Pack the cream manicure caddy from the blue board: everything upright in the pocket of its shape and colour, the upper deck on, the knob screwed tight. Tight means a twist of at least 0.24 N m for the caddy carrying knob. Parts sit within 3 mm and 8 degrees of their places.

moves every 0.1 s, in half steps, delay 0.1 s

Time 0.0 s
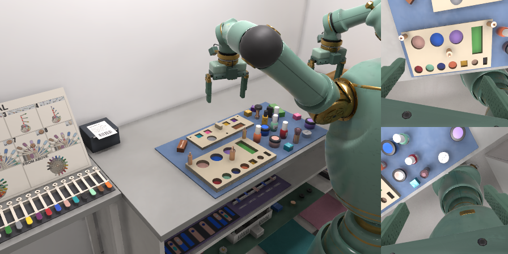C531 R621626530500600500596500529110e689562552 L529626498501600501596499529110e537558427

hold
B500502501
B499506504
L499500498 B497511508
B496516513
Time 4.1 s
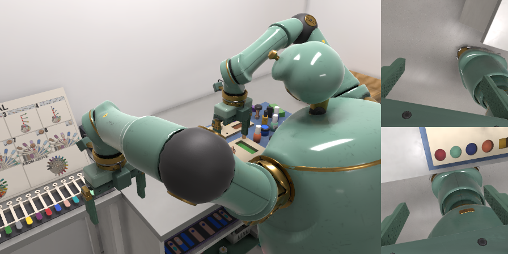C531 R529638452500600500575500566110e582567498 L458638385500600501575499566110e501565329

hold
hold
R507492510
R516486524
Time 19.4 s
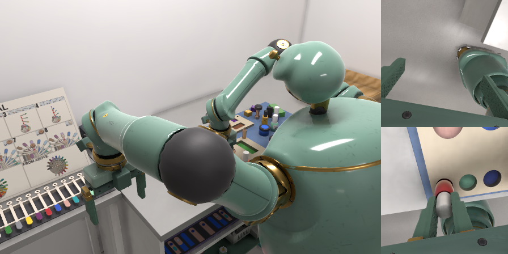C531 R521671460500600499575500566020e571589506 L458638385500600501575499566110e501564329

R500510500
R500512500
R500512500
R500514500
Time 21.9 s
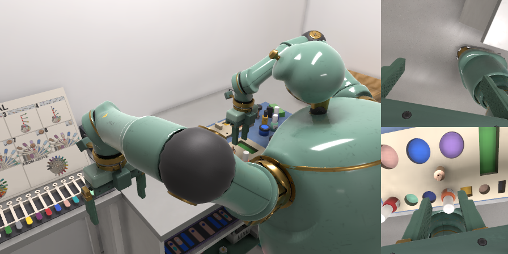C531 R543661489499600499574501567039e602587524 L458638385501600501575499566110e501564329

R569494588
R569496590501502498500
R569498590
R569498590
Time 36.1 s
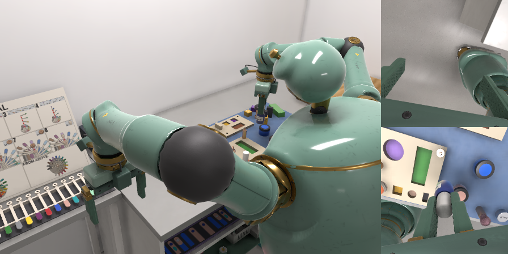C531 R565650520500600500538500592020e637593528 L458638385500600501575499566110e501564329

R441504401498492501500
R443504400499492502500
R443506400499490502500
R443508402498490501500
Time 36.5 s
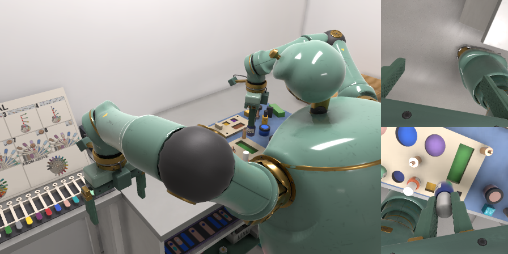C531 R552651497500600500531500595020e619587527 L458638385500600501575499566110e501564329

R444512404498490501500
R448516411499492502500
R456522425499494502500
R473534454
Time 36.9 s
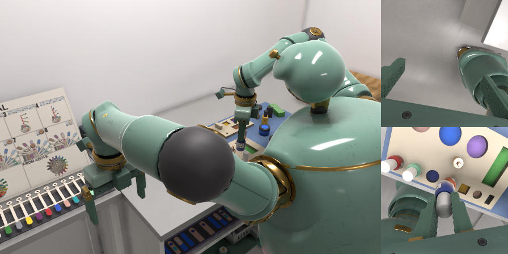C531 R541654478500600500525500597020e599583521 L458638385500600501575499566110e501564329

R487548479498498501500
R498558492
R499558498
R499546498501500502500
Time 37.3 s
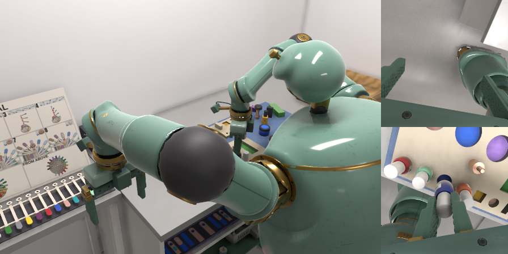C531 R538664474500600499524501597020e591588520 L458638385500600501575499566110e501564329

R501532498
R502516499
hold
R502500499
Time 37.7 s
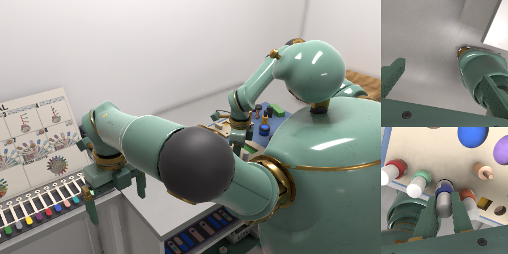C531 R538670474500600499524501597020e589593521 L458638385500600501575499566110e501564329

hold
hold
R502502499
R502506499
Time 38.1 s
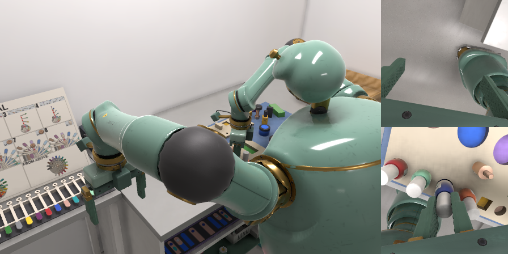C531 R538671474500600499524501597020e589593521 L458638385500600501575499566110e501564329

R502510499
R501510498
R501512498
R502512499
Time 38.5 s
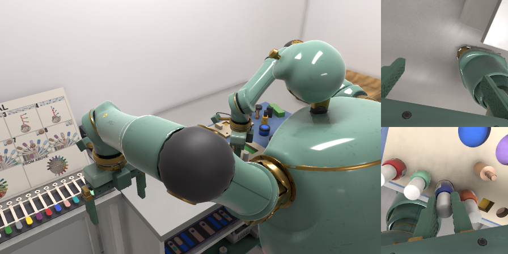C531 R538673473500600499524501597020e588594521 L458638385500600501575499566110e501564329

R500514500
R500512500
R500508500
hold
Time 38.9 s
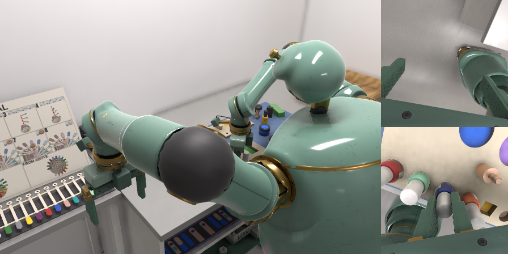C531 R538676473500600499524501597020e587596522 L458638385500600501575499566110e501564329

hold
R502502499500500500510
hold
hold
hold
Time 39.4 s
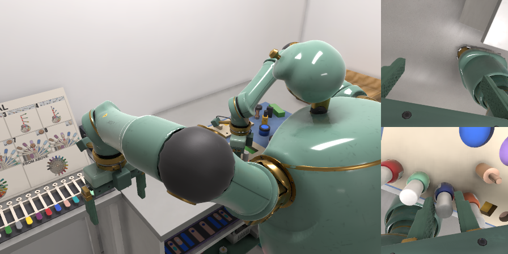C531 R538676473500600499524501597030e587596522 L458638385500600501575499566110e501564329

R500488500
R500472500
R502458501500498500500
R506454505500496500500
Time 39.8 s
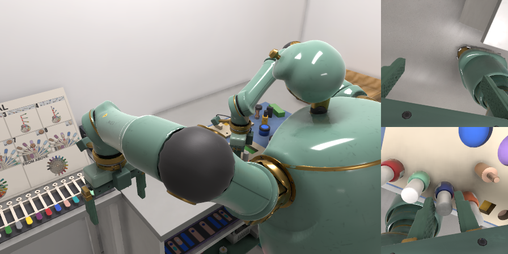C531 R538673474500600499524501597030e588594522 L458638385500600501575499566110e501564329

R510460520500490500500
R519470542500478500500
R528480558500470500500
R533486567500464500500
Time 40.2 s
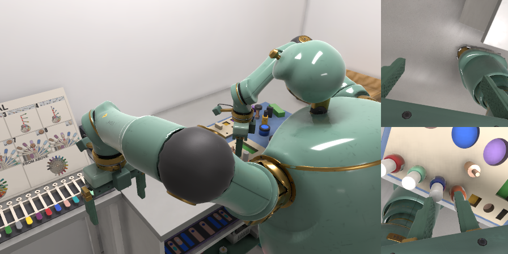C531 R540665478499600499516501599030e595591523 L458638385501600501575499566110e501564329

R536488571499462498507
R537490572501462498500
R535492573502462499500
R535494573502462499500
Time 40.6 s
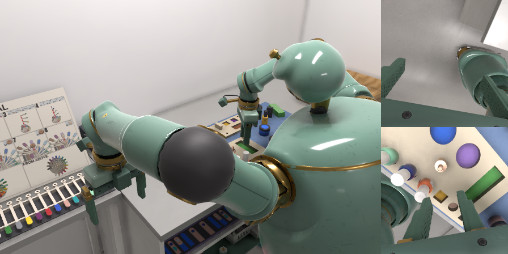C531 R547663493500600499489501599037e610595529 L458638385501600501575499566110e501564329

R535496573502462499500
R534496571502462499500
R534496571500462500500
R535496573500462500500
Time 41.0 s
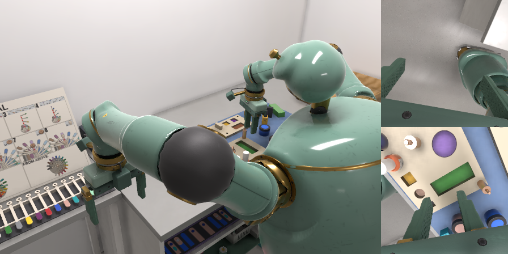C531 R554662507500600499465500594037e623601532 L458638385500600501575499566110e501564329

R535498573502462499500
R535498573502462499500
R535498573502462499500
R535500573502462499500
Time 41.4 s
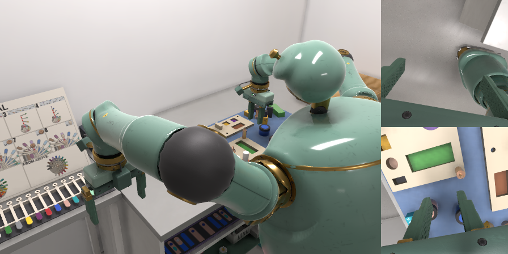C531 R562661524500600499438500578037e634607532 L458638385500600501575499566110e501564329

R534500571502462499500
R534500571502462499500
R537502572502462499500
R535504573500462500500
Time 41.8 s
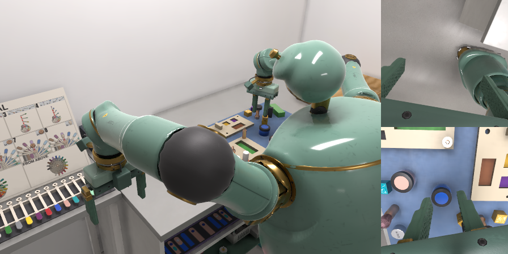C531 R569661539500600500418500558037e641611531 L458638385500600501575499566110e501564329

R535506573500462500500
R534508571502462499500
R533510567502464499500
R528516558502470499500
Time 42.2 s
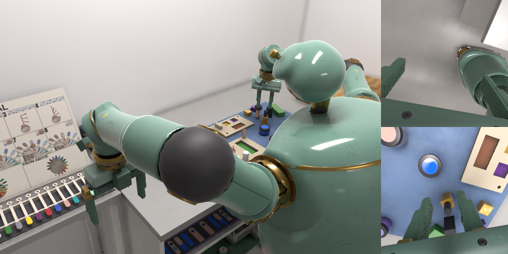C531 R576663555500600499406501533037e644614531 L458638385500600501575499566110e501564329

R519522540502478501500
R508528520
R502524506502496499500
hold
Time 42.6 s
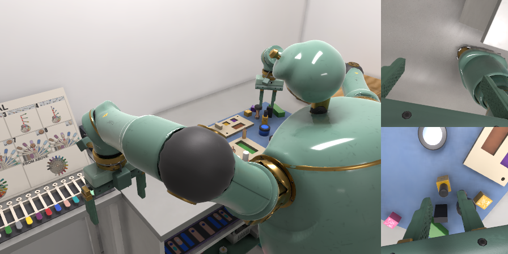C531 R580667564500600500402500517037e644618531 L458638385500600501575499566110e501564329

R499502498
hold
hold
R501512498500504500500
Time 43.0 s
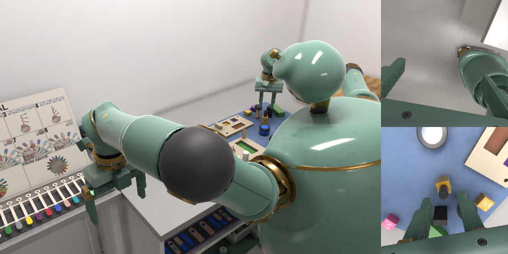C531 R580669564501600500401501517037e644618531 L458638385500600501575499566110e501564329

R503528497
R503548497500504500500
R502558499
R500552500
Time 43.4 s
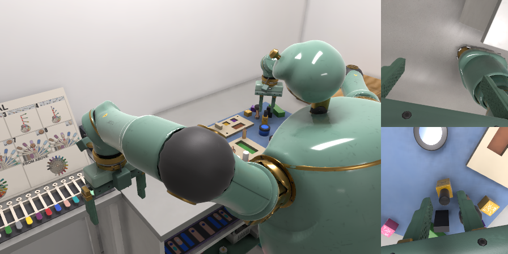C531 R581675564501600500402501519037e645621530 L458638385500600501575499566110e501564329

R500536500
R499518498
hold
hold
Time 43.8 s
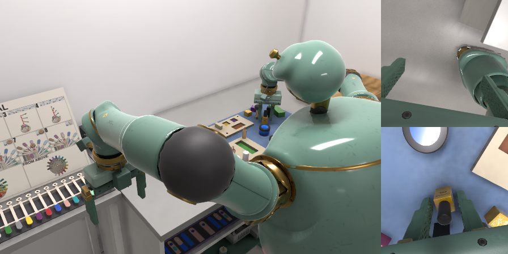C531 R581683564501600500402501519037e645624530 L458638385500600501575499566110e501564329

R502498499500500500463
hold
hold
hold
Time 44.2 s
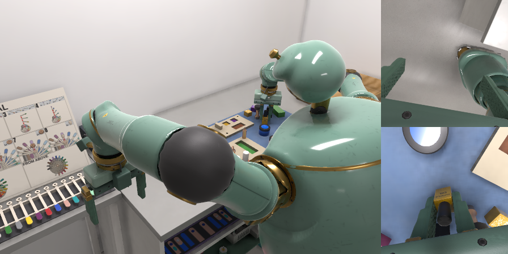C531 R581683564501600500402501519024e645624530 L458638385500600501575499566110e501564329

R500496500
R500482500
R499464496
R494448481501504502500
R488442460501510502500
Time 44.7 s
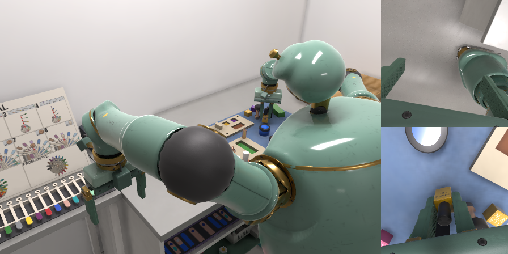C531 R581680563501600500402501519023e645623530 L458638385500600501575499566110e501564329

R480446435498518501500
R472456414498522499500
R468468403498526499500
R467476399498526499500
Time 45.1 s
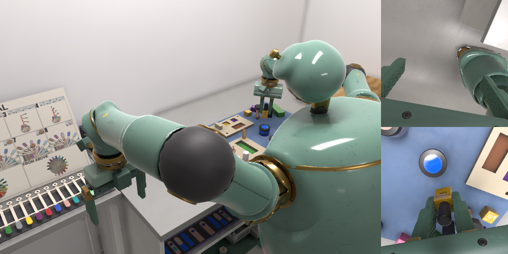C531 R577670554500600501404499528023e646618530 L458638385500600501575499566110e501564329

R467482399498526501500e478474504
R467488399498526501500
R467490397498528501500
R467494397498528499500
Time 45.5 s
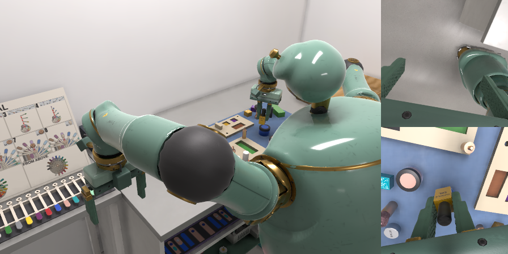C531 R570665531499600501412499548023e642613531 L458638385500600501575499566110e501564329

R465498398498528499500
R465502398498526501500
R467506397498526501500
R467510399498528501500
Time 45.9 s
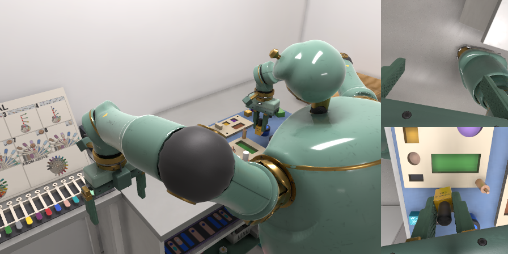C531 R563664509500600500423500564023e631609533 L458638385500600501575499566110e501564329

R469518405498526501500
R473528418498522501500
R484536446498514501500
R492540473
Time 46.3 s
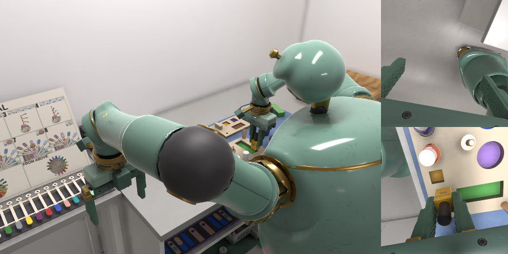C531 R557667492500600500435500576023e615605532 L458638385500600501575499566110e501564329

R497538490
R499530498
R500516500
hold
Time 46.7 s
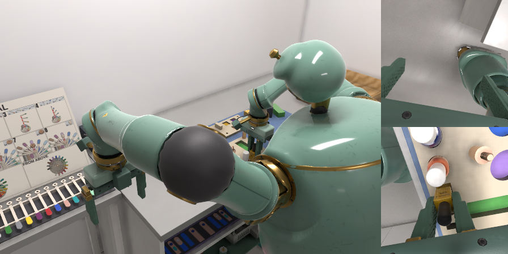C531 R555676487500600499438501579023e611610532 L458638385500600501575499566110e501564329

hold
hold
R502502499
R502506499
R502510499
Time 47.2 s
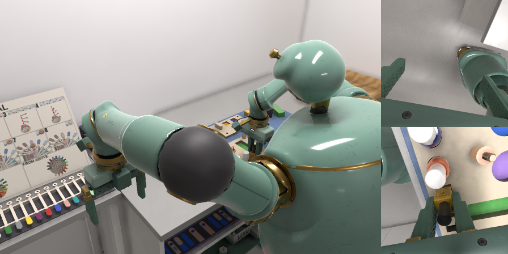C531 R555677487500600499438501579023e611611533 L458638385500600501575499566110e501564329

R500512500
R500512500
R502512499
R502514499
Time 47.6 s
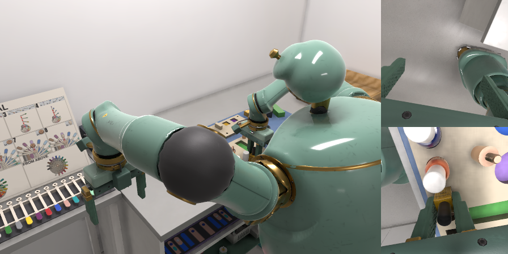C531 R555680487500600499438501579023e611613533 L458638385500600501575499566110e501564329

R500512500
R500508500
hold
hold
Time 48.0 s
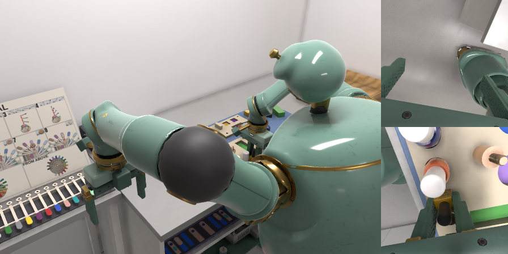C531 R555682487500600499438501579023e611614533 L458638385500600501575499566110e501564329

R502500499500500500510
hold
hold
hold
R499490498
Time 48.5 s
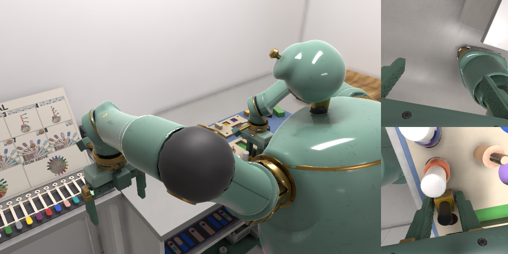C531 R556682487500600499438501579033e611615533 L458638385500600501575499566110e501564329

R499476498
R500458500
R500442500
R504440507
